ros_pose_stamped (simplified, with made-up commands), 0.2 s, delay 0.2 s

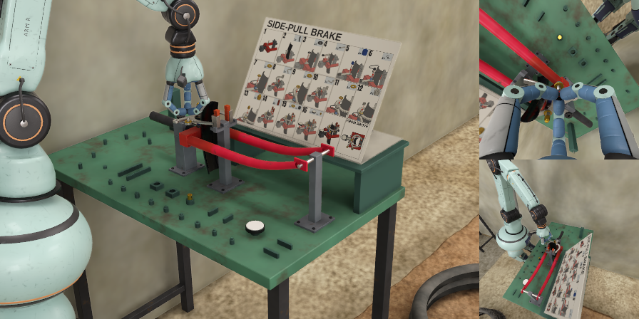R 303 -204 204, 0 0 -100, -1 100 0, 5, tips 0 -10 132, 9 5 132, -9 5 132. Base. Camera -977 -1106 826, 78 46 -43, 50 -87 -3
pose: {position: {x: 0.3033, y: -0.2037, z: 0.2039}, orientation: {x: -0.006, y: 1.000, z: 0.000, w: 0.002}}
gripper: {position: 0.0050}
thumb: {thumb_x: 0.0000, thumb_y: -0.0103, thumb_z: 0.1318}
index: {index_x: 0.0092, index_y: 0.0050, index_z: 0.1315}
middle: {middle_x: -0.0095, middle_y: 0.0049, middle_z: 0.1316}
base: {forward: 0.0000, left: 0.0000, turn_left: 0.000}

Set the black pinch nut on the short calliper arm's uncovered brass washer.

pose: {position: {x: 0.3033, y: -0.2051, z: 0.1937}, orientation: {x: -0.005, y: 1.000, z: 0.000, w: 0.002}}
gripper: {position: 0.0000}
thumb: {thumb_x: 0.0000, thumb_y: -0.0059, thumb_z: 0.1291}
index: {index_x: 0.0021, index_y: 0.0011, index_z: 0.1265}
middle: {middle_x: -0.0023, middle_y: 0.0004, middle_z: 0.1259}
